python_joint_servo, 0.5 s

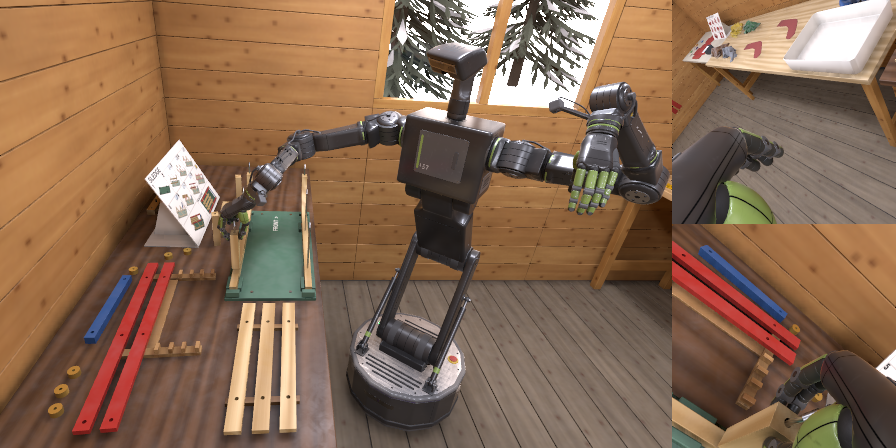R joints 66 53 -68 79 39 -80 76, 588 -433 162, -1 -2 -100, 65 -76 1, 19, tips 15 30 124, 23 64 125, 6 64 125, -10 43 56, -22 42 50. L joints 119 83 -68 114 89 -106 39, 360 400 489, 1 0 -100, -99 -17 -1, 96, tips 15 12 123, 21 -106 124, 4 -106 125, -13 -107 122, -28 -104 102. Torso joints 466. Base. Camera 1340 408 831, -74 -47 -48, -56 82 7
right.servo_j([1.150, 0.920, -1.192, 1.378, 0.681, -1.391, 1.330])
right.gripper.move(0.019)
right.move_thumb(0.015, 0.030, 0.124)
right.move_index(0.023, 0.064, 0.125)
right.move_middle(0.006, 0.064, 0.125)
right.move_ring(-0.010, 0.043, 0.056)
right.move_little(-0.022, 0.042, 0.050)
left.servo_j([2.075, 1.442, -1.195, 1.998, 1.559, -1.843, 0.676])
left.gripper.move(0.096)
left.move_thumb(0.015, 0.012, 0.123)
left.move_index(0.021, -0.106, 0.124)
left.move_middle(0.004, -0.106, 0.125)
left.move_ring(-0.013, -0.107, 0.122)
left.move_little(-0.028, -0.104, 0.102)
torso.move(0.466)
base.move(0.000, 0.000, 0.000)

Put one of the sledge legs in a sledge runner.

right.servo_j([1.134, 0.916, -1.194, 1.371, 0.672, -1.374, 1.339])
right.gripper.move(0.005)
right.move_thumb(0.015, 0.032, 0.123)
right.move_index(0.023, 0.063, 0.125)
right.move_middle(0.006, 0.061, 0.125)
right.move_little(-0.021, 0.041, 0.051)
